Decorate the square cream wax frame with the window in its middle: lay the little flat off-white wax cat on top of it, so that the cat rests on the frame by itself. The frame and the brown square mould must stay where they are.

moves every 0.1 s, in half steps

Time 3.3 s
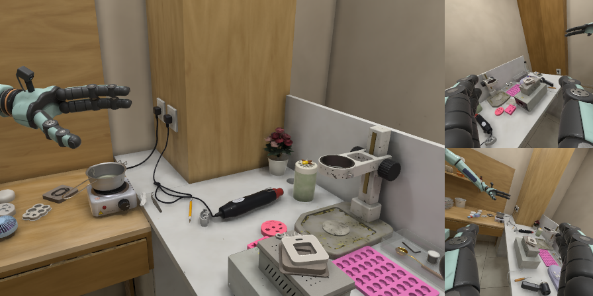C522 R512548283477507597594474524152t500408677i515590678m485590678e441521215 L437554418596507475474521406152t500592677i515409678m485409678e320512372

hold
L513506498498500504500t500496500i500504500m500504500
L532516494496500512500t500493500i500508500m500508500
L556528491494498520500t500490500i500510500m500510500
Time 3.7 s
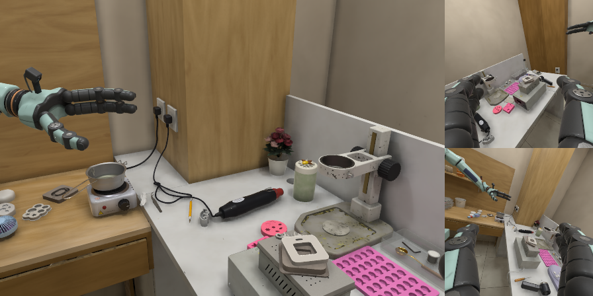C522 R512548283477507597594474524152t500408677i515590678m485590678e441521215 L441557417596512474473517405148t500586677i515416678m485416678e321512373

L576536488493498526500t500490500i500510500m500510500
L589542485491498529500t500491500i500510500m500510500
L596546485492498532500t500493500i500510500m500510500
L599548484491498534500t500494500i500511500m500511500
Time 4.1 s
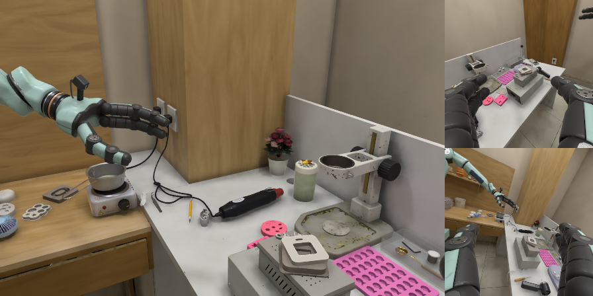C522 R512548283478507597594474523152t500408677i515590678m485590678e441521215 L457565414592528474471507405127t500576677i515427678m485427678e331512378

L599546484491496534500t500494500i500511500m500511500
L599546484491496534500t500493500i500511500m500511500
L596544485492496532500t500493500i500511500m500511500
L591544486493496530500t500492500i500511500m500511500
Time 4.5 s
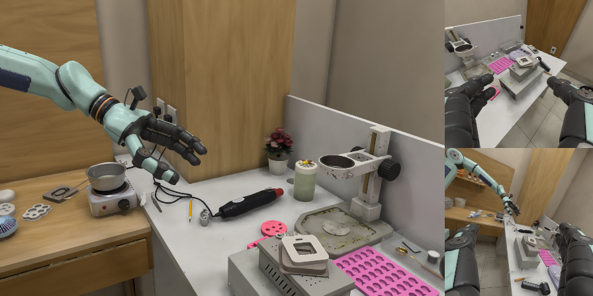C522 R512548283478507597594474523152t500408677i515590678m485590678e441521215 L480577410582551472472492404103t500567677i515442678m485442678e349515385

L584542485492496528500t500492500i500511500m500511500
L579538487493498526500t500491500i500512500m500512500
L576536488494498524500t500491500i500512500m500512500
L571534489495498522500t500491500i500512500m500512500
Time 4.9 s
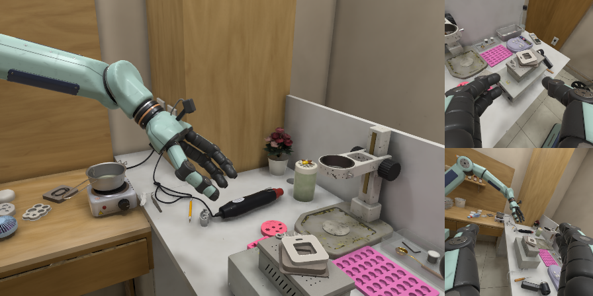C522 R512548283478507597594474523152t500408677i515590678m485590678e441521215 L497586407571564470476482405078t500557677i515456678m485456678e369521387

L565532488495498518500t500491500i500512500m500512500
L559530490496498516500t500491500i500512500m500512500
L554528492497498514500t500490500i500512500m500512500
L549524492498498512500t500489500i500511500m500511500
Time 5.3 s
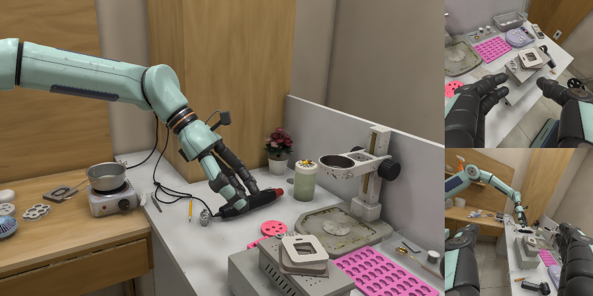C522 R512548283478507597594474523152t500408677i515590678m485590678e441521215 L509592405563571469480476405053t500545677i515470678m485470678e386529386

L544522494497498510500t500489500i500506500m500506500
L539520493497500510500t500489500i500504500m500504500
L536518496498500508500t500489500
L531514496497498505500t500498499
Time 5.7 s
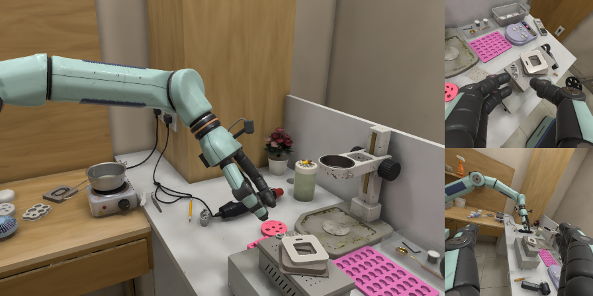C522 R512548283478507597594474523152t500408677i515590678m485590678e441521215 L517597404558575467482473406034t500532677i515475678m485475678e398537385

L524512497497498505500t500494498i500505498m500505498
L520510497500500504500t500497500i500500499m500500499
L515508497501500503500t500496500i500499500m500499500
L510504498499500502500t500497501i500498501m500498501
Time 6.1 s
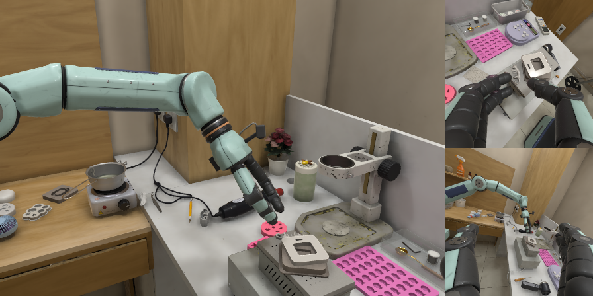C522 R512548283478507597594474524152t500408677i515590678m485590678e441521215 L521599403555577467483472406030t500528676i515476678m485476678e404542385

Lt500495498i500504499m500504499
Lt500490497i500509498m500509498
Lt500498500i500501500m500501500
Lt500502501i500496501m500496501
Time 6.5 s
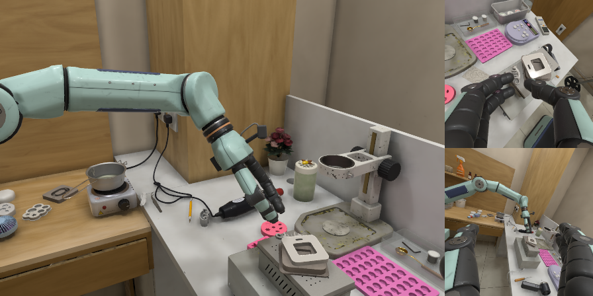C522 R512548283477507597594474524152t500408677i515590678m485590678e441521215 L521599403555577467483471406019t500522675i515480677m485480677e405543385

Lt500505502
L503500499
L513502500
L526508502
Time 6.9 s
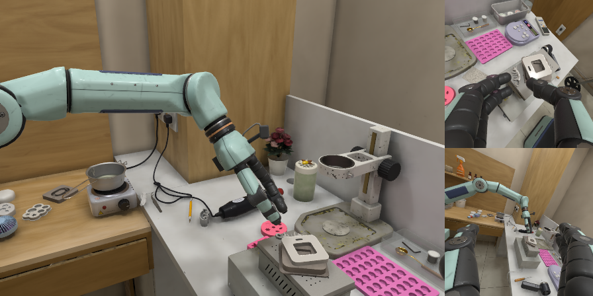C522 R512548283478507597594474524152t500408677i515590678m485590678e441521215 L523599403555577467483471406027t500526677i515476678m485476678e406544385

L539514502
L546516503
L539520502
L529524501
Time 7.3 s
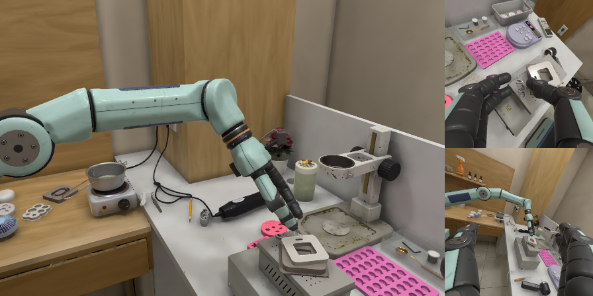C522 R512548283478507597594474523152t500408677i515590678m485590678e441521215 L532603404555577467483471406028t500526677i515476678m485476678e415555385

L513520500
L504514500
L499506502
hold
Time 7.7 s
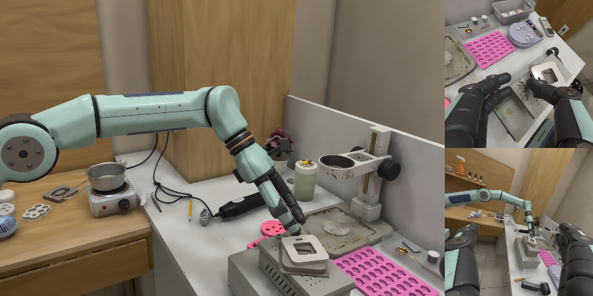C522 R512548283477507597594474524152t500408677i515590678m485590678e441521215 L533606404555577467483471406028t500526677i515476678m485476678e416558386

hold
hold
L500502500
L500504500
L500504500
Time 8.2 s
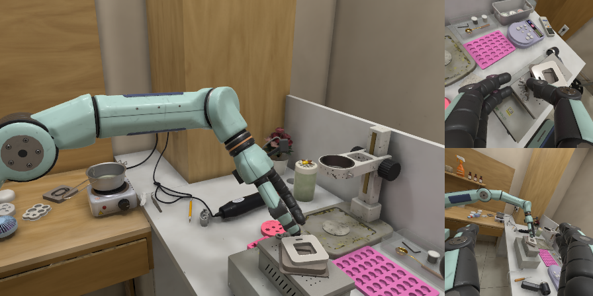C522 R512548283477507597594474524152t500408677i515590678m485590678e441521215 L533606404555577467483471406028t500526677i515476678m485476678e416558386

L500504500
L500504500
L500504500
L499504502
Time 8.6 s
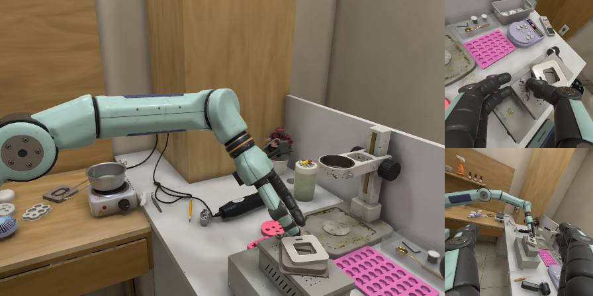C522 R512548283477507597594474524152t500408677i515590678m485590678e441521215 L533607404555577467483471406028t500526677i515476678m485476678e416557386

L499504502
L500504500
L500504500
L500504500
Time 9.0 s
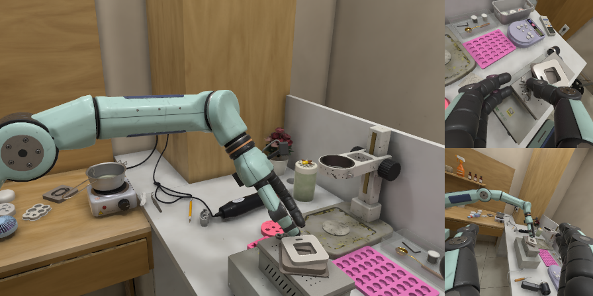C522 R512548283477507597594474524152t500408677i515590678m485590678e441521215 L533608404555576467483471406028t500526677i515476678m485476678e416558386

L500506500
hold
L500498500
hold
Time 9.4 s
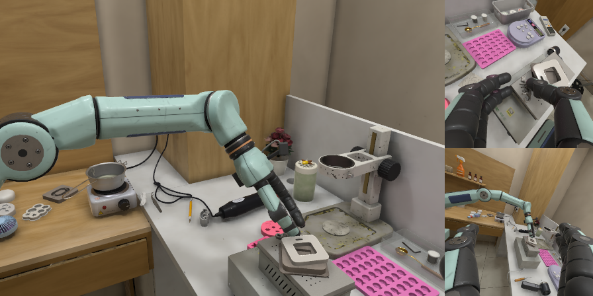C522 R512548283477507597594474524152t500408677i515590678m485590678e441521215 L533608404555576467483471406028t500526677i515476678m485476678e416558386

L500500500
hold
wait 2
L497500501t500497500i500502500m500502500
L494498503t500495500i500504500m500504500
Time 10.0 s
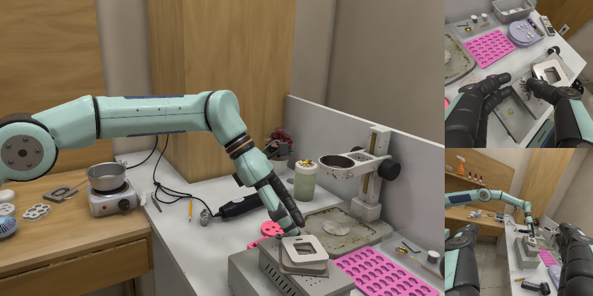C522 R512548283477507597594474524152t500408677i515590678m485590678e441521215 L533608404555576467483471406027t500526677i515476678m485476678e416557386

L493498505i500504500m500504500
L493498505t500495500i500504500m500504500
L494498503t500495500i500504500m500504500
L495496504t500495500i500504500m500504500
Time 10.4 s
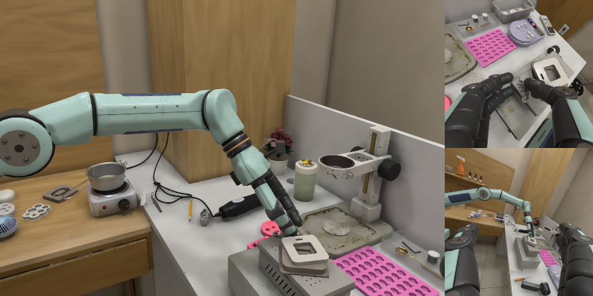C522 R512548283477507597594474524152t500408677i515590678m485590678e441521215 L531607405555576467483471406018t500521677i515480678m485480678e414556386

L495498504t500495500i500504500m500504500
L496498503t500495500i500504500m500504500
Lt500495500i500504500m500504500
Lt500494500i500504500m500504500
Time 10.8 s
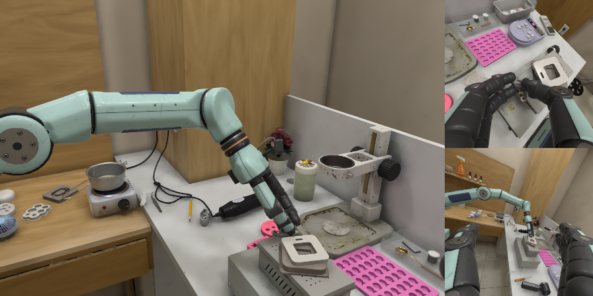C522 R512548283477507597594474524152t500408677i515590678m485590678e441521215 L530607405555576467483471406006t500514677i515485678m485485678e414555386

Lt500495500i500505500m500505500
Lt500495500i500505500m500505500
Lt500499499i500505500m500499500
Lt500497499i500500499m500502499
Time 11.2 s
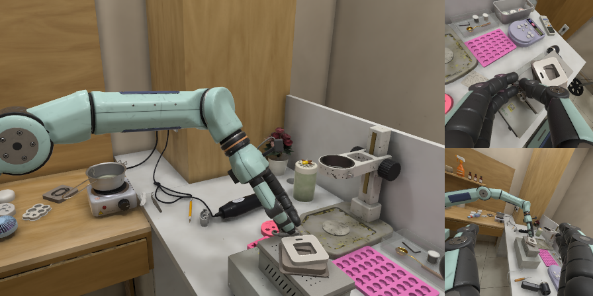C522 R512548283477507597594474524152t500408677i515590678m485590678e441521215 L530607405555576467483471406000t500511678i515491678m485488679e414555386

Lt500494497i500501499m500504498
Lt500493497i500501499
L499500502
L499492502t500495498
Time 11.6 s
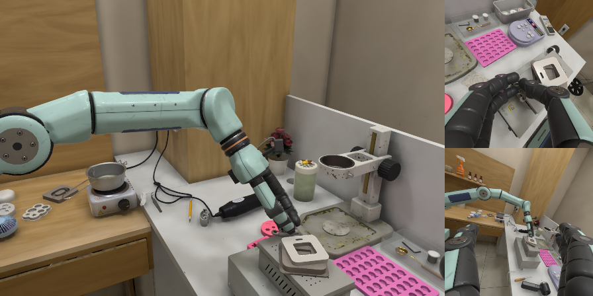C522 R512548283477507597594474524152t500408677i515590678m485590678e441521215 L530607405555576467483471406000t500510677i515492677m485488678e414555386

L500480500t500496498i500499500
L501464498t500497499m500504499
L500456496
L504460484500498500500
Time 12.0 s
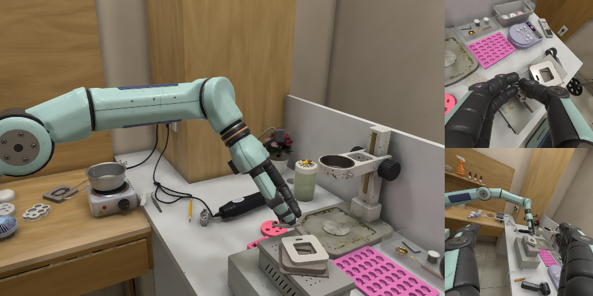C522 R512548283477507597594474524152t500408677i515590678m485590678e441521215 L530600405555577467483471406000t500510677i515491677m485487678e414555386

L509470471500496500500
L514482460500494500500
L514496455500494500500
L513506462500494500500
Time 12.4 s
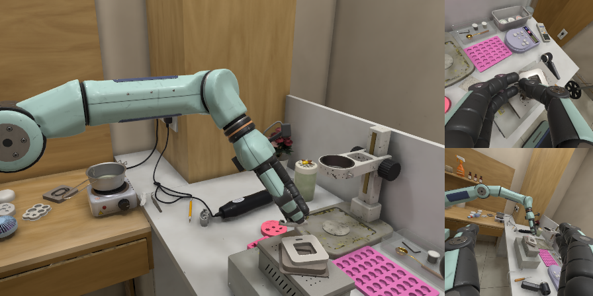C522 R512548283477507597594474524152t500408677i515590678m485590678e441521215 L533596398556577469486471405000t500510677i515491677m485488678e414551381

L508512472
L503516486
L502514496
L500508500
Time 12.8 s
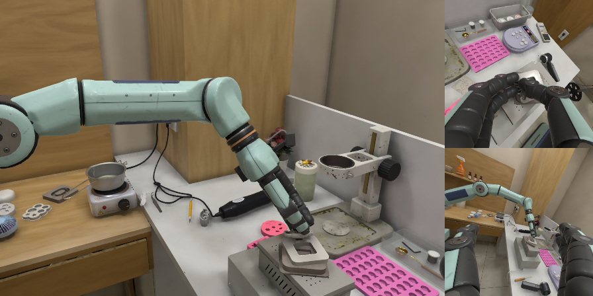C522 R512548283477507597594474524152t500408677i515590678m485590678e441521215 L534599394557577470488471405000t500510677i515491677m485488678e413549379

hold
hold
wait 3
L500502500
L500504500
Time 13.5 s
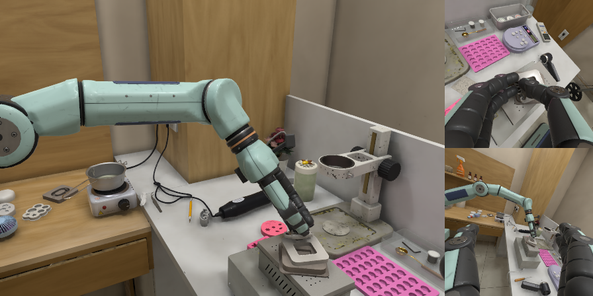C522 R512548283477507597594474524152t500408677i515590678m485590678e441521215 L534600394557577470488471405000t500510677i515491677m485488678e413548379

L501504498
L501504498
L501504498
L500504500
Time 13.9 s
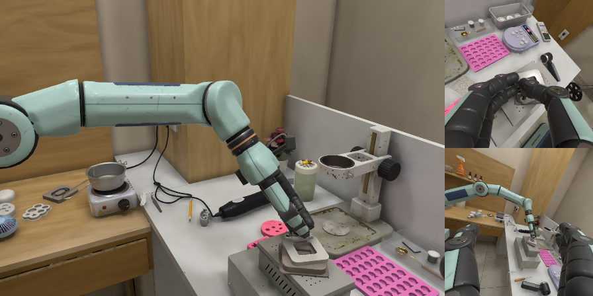C522 R512548283477507597594474524152t500408677i515590678m485590678e441521215 L534601394557577470488471405000t500510677i515491677m485488678e413549379

L500504500
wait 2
Lt500497499m500503499
Lt500499500m500501500
Lt500501500m500499500
